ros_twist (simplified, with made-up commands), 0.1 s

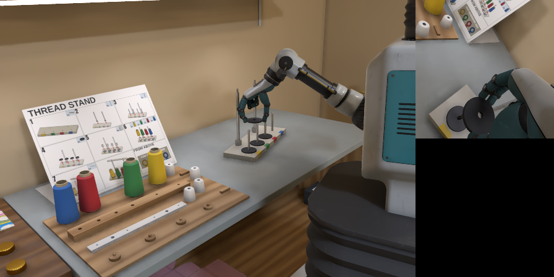R 501 -393 143, 0 0 -100, 92 38 0, 49, tips 15 15 124, 24 79 125, 6 78 125, -10 42 56, -22 42 51. Base. Camera -22 739 523, 50 -79 -34, -85 -52 -5

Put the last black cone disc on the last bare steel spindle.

twist: {linear: {x: -0.058, y: -0.247, z: 0.003}, angular: {x: 0.00, y: 0.01, z: -0.52}}
gripper: {position: 0.034}
thumb: {thumb_x: 0.000, thumb_y: 0.000, thumb_z: 0.000}
index: {index_x: 0.000, index_y: 0.000, index_z: 0.000}
middle: {middle_x: 0.000, middle_y: 0.000, middle_z: 0.000}
ring: {ring_x: 0.000, ring_y: 0.000, ring_z: 0.000}
little: {little_x: 0.000, little_y: 0.000, little_z: 0.000}
cmd_vel: {linear: {x: 0.000, y: 0.000}, angular: {z: 0.00}}
